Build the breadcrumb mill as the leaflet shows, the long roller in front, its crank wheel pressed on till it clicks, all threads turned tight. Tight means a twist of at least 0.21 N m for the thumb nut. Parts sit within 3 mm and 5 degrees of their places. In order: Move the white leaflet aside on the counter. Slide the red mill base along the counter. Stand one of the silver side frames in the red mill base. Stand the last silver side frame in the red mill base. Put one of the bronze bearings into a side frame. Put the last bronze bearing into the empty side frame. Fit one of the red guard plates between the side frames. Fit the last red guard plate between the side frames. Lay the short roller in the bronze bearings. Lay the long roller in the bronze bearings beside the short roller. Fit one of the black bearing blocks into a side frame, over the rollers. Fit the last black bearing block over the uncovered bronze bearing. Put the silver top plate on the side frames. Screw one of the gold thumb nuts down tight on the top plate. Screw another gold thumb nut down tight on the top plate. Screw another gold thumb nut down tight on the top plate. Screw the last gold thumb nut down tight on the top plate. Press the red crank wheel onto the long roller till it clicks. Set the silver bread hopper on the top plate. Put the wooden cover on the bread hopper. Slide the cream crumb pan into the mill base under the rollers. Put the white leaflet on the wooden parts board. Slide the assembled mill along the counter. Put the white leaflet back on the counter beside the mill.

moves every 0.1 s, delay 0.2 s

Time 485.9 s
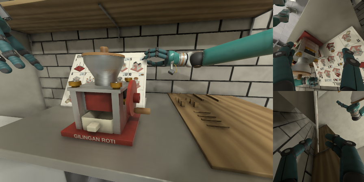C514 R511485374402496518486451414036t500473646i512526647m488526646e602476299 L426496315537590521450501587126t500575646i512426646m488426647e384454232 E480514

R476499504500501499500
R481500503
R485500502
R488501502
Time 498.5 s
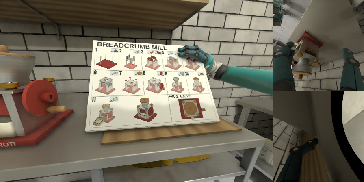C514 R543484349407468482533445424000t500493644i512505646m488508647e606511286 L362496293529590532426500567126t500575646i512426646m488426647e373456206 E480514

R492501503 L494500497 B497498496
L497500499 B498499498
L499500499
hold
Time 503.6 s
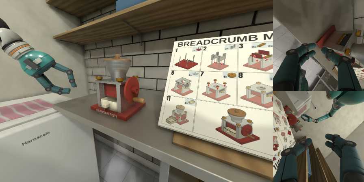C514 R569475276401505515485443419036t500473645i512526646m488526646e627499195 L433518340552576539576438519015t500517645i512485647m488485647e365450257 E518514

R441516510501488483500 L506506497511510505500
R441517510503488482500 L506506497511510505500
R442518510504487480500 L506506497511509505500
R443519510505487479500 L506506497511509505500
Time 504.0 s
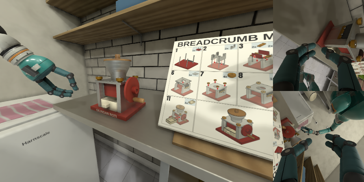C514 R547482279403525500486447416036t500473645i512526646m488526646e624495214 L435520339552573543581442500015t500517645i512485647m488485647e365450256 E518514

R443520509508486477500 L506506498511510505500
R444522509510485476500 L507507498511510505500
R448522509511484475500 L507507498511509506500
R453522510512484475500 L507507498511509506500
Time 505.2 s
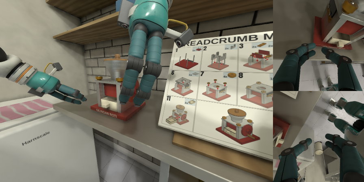C514 R494510294486599498527502404036t500473645i512526646m488526646e573465267 L446529337554562556580480444015t500517645i512485647m488485647e365455260 E518514

R485510516518482481500 L511507499511507507500
R487509516518482481500 L510506501510506506500
R488508516518482481500 L508505504507505504500
R489506517518481481500 L507504505504503503500
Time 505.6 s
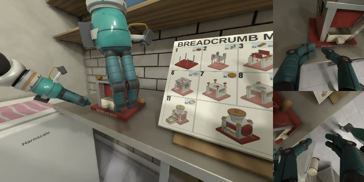C514 R489514300509598520551513415036t500473645i512526646m488526646e555458270 L450532336555559559576495435015t500517645i512485647m488485647e365460263 E518514

R489505517518481481500
R489504517517481481500
R490504516517480481500 L500500500
R491506517516480482500
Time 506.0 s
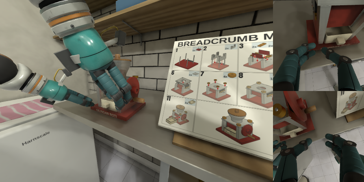C514 R484516308526583549576514437036t500473645i512526646m488526646e541453269 L451533338555558560574499433015t500517645i512485647m488485647e366462264 E518514

R493513519516480482500
R496520521514482484500
R501526519509488490500
R505528516504495496500
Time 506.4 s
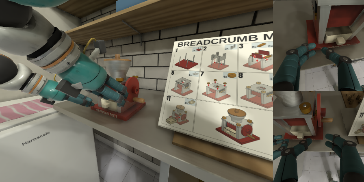C514 R481521317528562574593503463036t500473645i512526646m488526646e532454268 L451533338555558560574499433015t500517645i512485647m488485647e366462265 E518514

R505524511501498499500
R504517507
R502509503
hold
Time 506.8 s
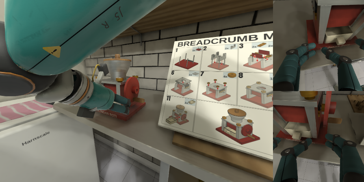C514 R483532322526558577595500468036t500473645i512526646m488526646e531460268 L451533338555558560574499433015t500517645i512485647m488485647e366462265 E518514

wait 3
Rt500508500i500492500m500492500 Lt500496500i500505500m500505500
Rt500512500i500489500m500488500
Rt500512500i500489500m500488500 Lt500496500
Rt500502500i500496500m500495500 Lt500494498i500505498m500505498
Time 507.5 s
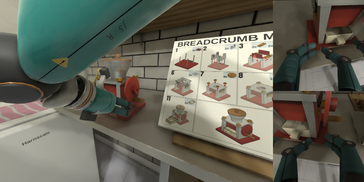C514 R483532322526558577595500468020t500481646i512519646m488519647e531460268 L451533338555558560574499433008t500514645i512488647m488488647e366462265 E518514

Rt500509497i500493498m500493498 Lt500499500i500501500m500501500
Rt500504500i500497500m500497500 Lt500496499i500504499m500504499
Ri500496500m500496500 Lt500502501i500498501m500499501
Rt500499501i500500501m500500501 Lt500501501i500499501
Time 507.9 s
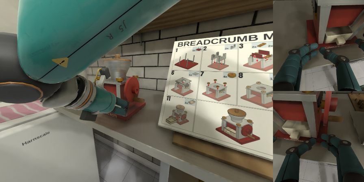C514 R483532322526558577595500468007t500489645i512513646m488512646e531460268 L451533338555558560574499433002t500510644i512491646m488491646e366462265 E518514

Rt500510495i500492497m500491497 Li500498501
Rt500500501i500498500m500499500
Rt500505499i500497499m500496499
Rt500495503i500502502m500503502
R499500501t500497501m500502501 L501500503
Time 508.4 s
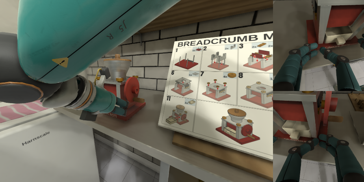C514 R483532322526558577595500468000t500492644i512509645m488508645e531460268 L451533338555558560574499433005t500512645i512490647m488490647e366462265 E518514

R497501503499499501500 L504500508
R497501505498499502500 L507500511e502511507
R501501508 L507500511
R503500509 L507500508
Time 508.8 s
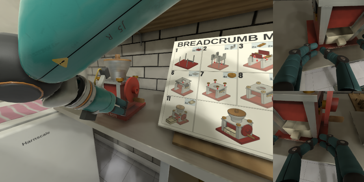C514 R482532324525559577595501469004t500489646i512511647m488510647e532461269 L453533340555558560574499433005t500512646i512490647m488490647e367465266 E518514

R501499510 L508498506
R501500510 L508500505
R503501509 L506500508
R506501511t500498501 L507500512
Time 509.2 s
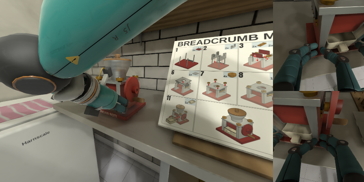C514 R483532327524560577595501469003t500490645i512511647m488510647e532461269 L456532343555558560574499433003t500510645i512490647m488490647e368467269 E518514

R508501514 L508500515t500502501
R510500516 L510500518
R511500519t500496502i500498499 L511500520t500503503
R513500522502502499500t500495502 L512500524502499499500
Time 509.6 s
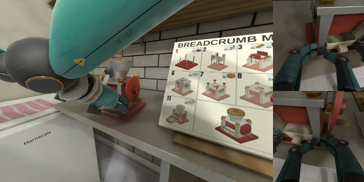C513 R483532329523560577595501470003t500491644i512512647m488510647e534462270 L457533344555559559574499432003t500510643i512490647m488490647e369468272 E518514

R516501526503502499500t500495503i500497499 L515500528503499498500t500503502i500503499m500502499
R520501531504503499500t500494503 L518500532503499497500t500499500i500505498m500505498
R523501536505503499500m500499500 L521500537504499497500t500500501
R527500540505504498500t500500501i500496499m500497499 L523499539504499497500
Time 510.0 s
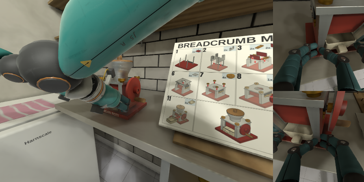C513 R484532332522559578596501471004t500490644i512511647m488510647e535462271 L459533348557557559573498432001t500509642i512489647m488492646e371471275 E518514

R528500540505504498500t500505499i500495498m500494498 L523499538504499497500
R528500539505504498500t500510497i500493497m500493497 L522500535504500497500t500502502
R526501536505505498500 L520499531504500497500
R524502532504505498500 L520499530
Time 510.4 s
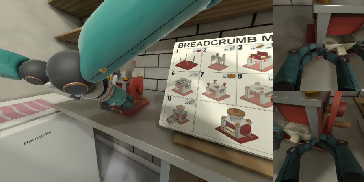C513 R489532341523554581596502472004t500486645i512509646m488505645e536464271 L464533358559553562573499432000t500507641i512488647m488495645e375476280 E518514

R524501530504505498500i500495498 L519499528503499498500
R523501527 L517499524503500498500
Rt500511496
hold
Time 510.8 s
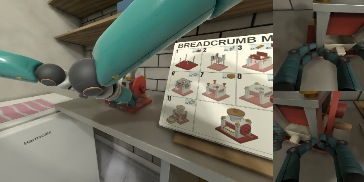C513 R491532346524551583596503471003t500486645i512509646m488504644e537466271 L467533363559550563573499432000t500507640i512487647m488495645e378480283 E518514

hold
hold
R516500515501502497500 L509499510501498499500
R520500520502501497500 L513499514502497498500
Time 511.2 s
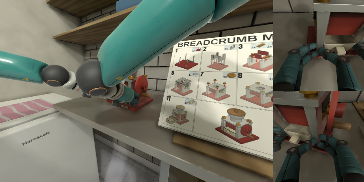C514 R493532348525550583595503470003t500486645i512509646m488504644e536466271 L468533365560549564573499432000t500508642i512488647m488495645e379481283 E518514

R525500527503500497500i500494498 L517499520502497497500
R530500533504500497500t500512496 L521499525503497497500
R535500538505501497500t500513495i500492497m500496498 L524499529503497497500
R537500540505502497500t500515494i500491496m500495498 L526500530503497496500
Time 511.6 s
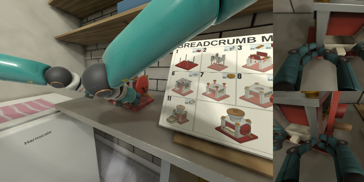C513 R495532351521548585597502475004t500486645i512509646m488504644e540467272 L471533368559546567576499435000t500506640i512487647m488495645e382487286 E518514

R536499538505501497500t500516494 L525500528503496497500e521529510
R535499536505501497500t500518493i500490496m500494497 L523500525503496497500e522532508
R533499534504501497500t500519492i500489496m500493497 L521500523503496497500
R531498532504502497500 L519500521503497498500
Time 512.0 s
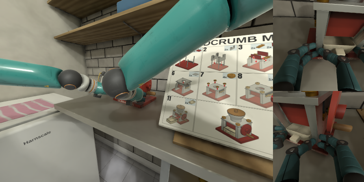C513 R502532360518542589598502479004t500485645i512508645m488504644e543468272 L477533376557541571579498438000t500505640i512486648m488495645e388497288 E518514

R527498529504502498500 L518500519503498498500e518518505
R521498523503501498500t500518493m500493497 L513500514502498499500e515517503
R516498516 L508500509
Rt500516494i500491496m500494498 L506499507
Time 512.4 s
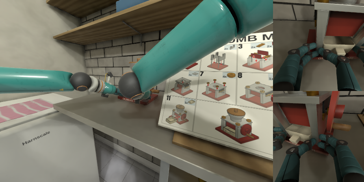C514 R508532366517539590598501481004t500486645i512508646m488504644e546470272 L481533380556537574580498441000t500506641i512487648m488495645e393504289 E518514

hold
Rt500515494i500492496m500495498
hold
Rt500514495m500496498
R511498512502504498500i500493497 L504500505501500499500
R507498505502506498500t500507497i500499499m500502500 L499500500501502499500t500504503i500505498m500498501e496504495
R501498496502507499500t500496500i500509501m500513502 L493499492501504499500t500507504i500501499m500494502e488502490
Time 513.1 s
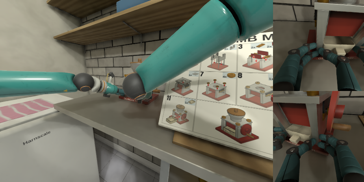C514 R508532366517539591598501482004t500486645i512509646m488505644e546470272 L482533381555537575581498441000t500507641i512487648m488495645e394505289 E518514

R492498484503509499500t500488500i500516501m500521503 L486500481501506500500t500508503i500498499m500491501
R482498470502510499500t500487500i500516501m500519502 L478499473501507501500i500496500
R473493459499508500500 L471496471498506502500m500495500e467477481
R473485456495506502500t500496500i500505500 L466494472495504504500
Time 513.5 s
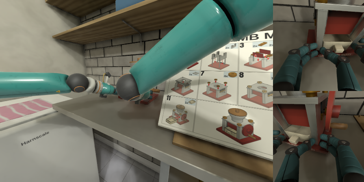C514 R505532359527536589596501471027t500476645i512521647m488521647e540470271 L476533373561536571576499435010t500514645i512487646m488488646e385502282 E518514

R478478454489505505500 L464491475491502507500
R485475453485506508500 L464488477487500510500
R499481455482511512500 L462486479485498512500
R512491456479515515500 L461487480484497512500
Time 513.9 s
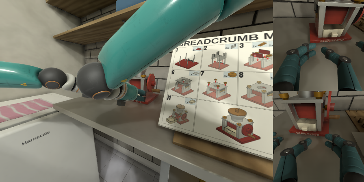C514 R495524339531550581593503463036t500472645i512526647m488526646e539460270 L461529362559550564574498433013t500516645i512485647m488485646e373482276 E518514

R518498456478517517500e531490500 L461487481484497512500
R518501455479518517500 L462486481484497513500
R516502453479518517500 L462486480483497513500
R515502452479518518500 L462486480483497512500
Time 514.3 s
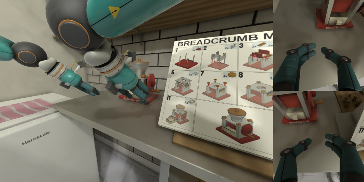C514 R501522320531578555580509441036t500472645i512526647m488526646e551455270 L444525354545572552578497437013t500516645i512485647m488485646e369463269 E518514

R515500453479518518500 L462486481483496512500
R514499453479518519500 L462487482484496513500
R514499454479518519500 L463487482484497513500
R514497455479518519500 L465487483484497512500
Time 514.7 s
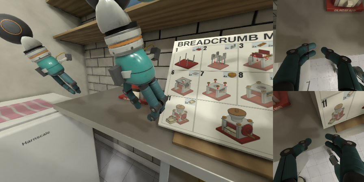C514 R506523299517596522560508421036t500472645i512526647m488526646e568459268 L427519345528589535581497442013t500516645i512485647m488485646e367455264 E518514

R514495457480518520500 L469489486486497511500
R515494459480518520500 L474492488489497509500
R518493462481518520500 L480494491492498507500
R520491465482518521500 L486495494494499505500
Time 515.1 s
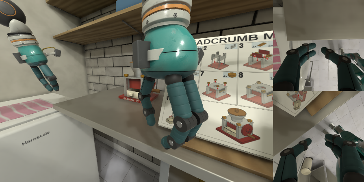C514 R512521280490599492538497407036t500472645i512526647m488526646e588466261 L414515338513598517584498446013t500516645i512485647m488485646e368453264 E518514

R523489468482518522500 L493497497
R526489472483518522500
R531488476484519522500
R535488479485519522500
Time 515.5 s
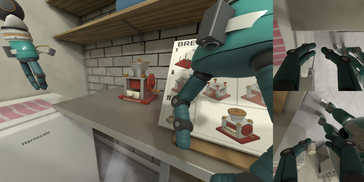C514 R521517266456587476516481403036t500472645i512526647m488526646e611475243 L410514336509599512584499446013t500516645i512485647m488485646e368453264 E518514

R540487482487519523500
R546487486488520523500
R553486490489521522500
R558486493491520522500
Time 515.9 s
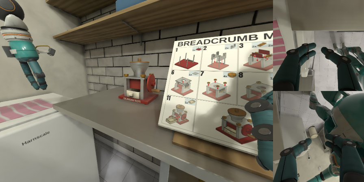C514 R537511258424562479497465406036t500472645i512526647m488526646e628479212 L410514336509599512584499446013t500516645i512485647m488485646e368453264 E518514

R561487496494520520500e505477439
R561488499496519518500
R560487500497518516500
R560488501498517515500
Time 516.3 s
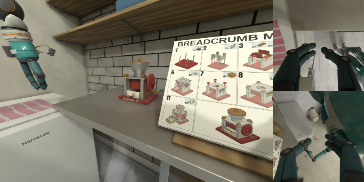C514 R563504256407536500482454413036t500472645i512526647m488526646e631471184 L410514336509599512584499446013t500516645i512485647m488485646e368453264 E518514

R560487502500516513500
R559486503501515512500
R558484504502514511500
R557483506503513510500
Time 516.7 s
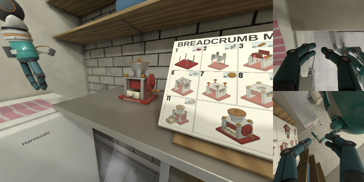C514 R586499257404520520472449419036t500472645i512526647m488526646e629464175 L410514336509599512584499446013t500516645i512485647m488485646e368453264 E518514

R556481508504512509500
R554479511505512508500
R551478518505510507500
R547480525505508506500
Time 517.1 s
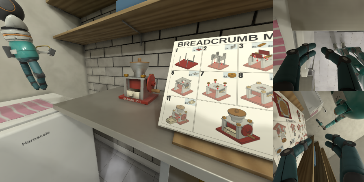C514 R613489261409503541463449422036t500472645i512526647m488526646e630467176 L410514336509599512584499446013t500516645i512485647m488485646e368453264 E518514

R539488534503505504500
R530496540501503502500
R521501539
R515503533
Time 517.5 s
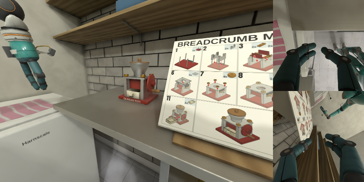C514 R631483273413495549459451423036t500472645i512526647m488526646e631479191 L410514336508599512584499446013t500516645i512485647m488485646e368453264 E518514

R510503525
R506502518
R503501510
hold
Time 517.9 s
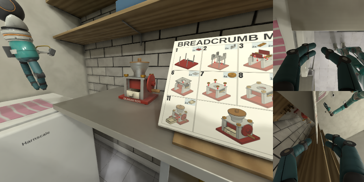C514 R637484283413494550459451423036t500472645i512526647m488526646e627483211 L410514336508599512584499446013t500516645i512485647m488485646e368453264 E518514

hold
hold
hold
R491500503
R481499506
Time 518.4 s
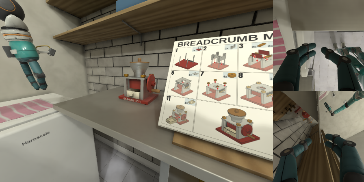C514 R637484285413495550459450423036t500472645i512526647m488526646e627483213 L410514336509599512584499446013t500516645i512485647m488485646e368453264 E518514

R474499508
R471499511501500500500e505496480
R470500513
R470500515
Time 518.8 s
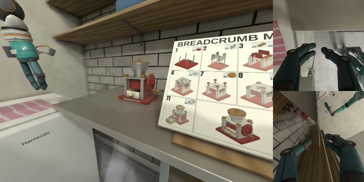C514 R629484288413495549459451423036t500472645i512526647m488526646e629483203 L410514336509599512584499446013t500516645i512485647m488485646e368453264 E518514

R471499515501500499500
R473499514
R479500511
R484500508
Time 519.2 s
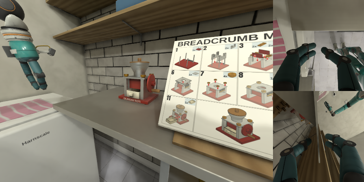C514 R615483295413495549459452422036t500472645i512526647m488526646e630482201 L410514336509599512584499446013t500516645i512485647m488485646e368453264 E518514

R488500506
R489500506
R489500506
R490499505
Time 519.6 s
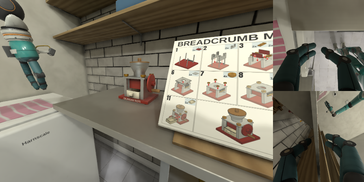C514 R609483298413495549459452422036t500472645i512526647m488526646e630483201 L410514336509599512584499446013t500516645i512485647m488485646e368453264 E518514

R494499503
hold
hold
hold
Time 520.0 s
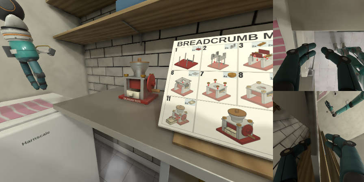C514 R606483299413495549459452422036t500472645i512526647m488526646e630483201 L410514336509599512584499446013t500516645i512485647m488485646e368453264 E518514

Rt500504500i500495500m500495500
hold
Rt500504500i500495500
Rt500504500i500495500m500495500
Rt500504500i500495500m500495500
Rt500504500i500495500m500495500
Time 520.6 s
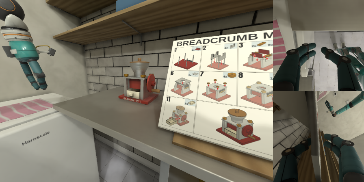C514 R606483299413495549459452422026t500477645i512520647m488521646e630483201 L410514336509599512584499446013t500516645i512485647m488485646e368453264 E518514

Rt500504500i500495500m500495500
Rt500504500i500495500m500495500
Rt500504500i500495500m500495500
Rt500504500i500495500m500495500
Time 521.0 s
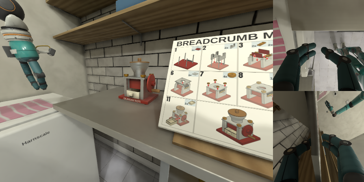C514 R606483299413495549459452422017t500481645i512515647m488515647e630483201 L410514336509599512584499446013t500516645i512485647m488485646e368453264 E518514

Rt500504500i500495500m500495500
Rt500504500i500495500m500495500
Rt500504500i500495500m500495500
Rt500504500i500495500m500495500
